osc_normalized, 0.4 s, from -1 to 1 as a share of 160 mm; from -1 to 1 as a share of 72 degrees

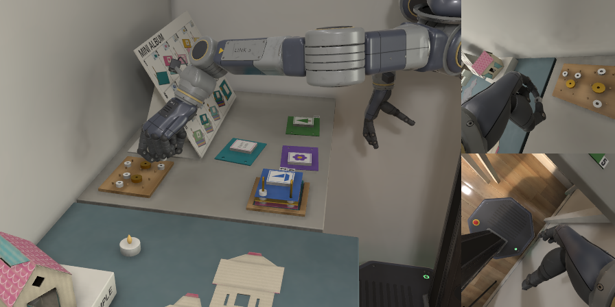R 102 -169 761, -65 4 -76, 76 7 -64, 96, tips 15 -12 123, 21 106 124, 4 106 125, -13 107 122, -28 104 102. L 610 344 884, 0 0 -100, -68 -73 0, 3, tips 18 -34 106, 19 -59 108, 7 -45 63, -10 -42 56, -22 -42 51. Base. Camera 273 1249 1401, 19 -87 -46, -98 -21 0

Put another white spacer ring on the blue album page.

[0.000, 0.000, 0.000, 0.000, 0.000, 0.000, -1.00, 0.000, 0.000, 0.000, 0.000, 0.000, 0.000, 0.000, 0.000, 0.000, 0.000, 0.000, 0.000, 0.000, 0.000, 0.000, -0.580, -0.021, 0.006, 0.003, -0.002, -0.014, 1.00, 0.000, 0.000, 0.000, 0.000, 0.000, 0.000, 0.000, 0.000, 0.000, 0.000, 0.000, 0.000, 0.000, 0.000, 0.000, 0.000, 0.000, 0.000]
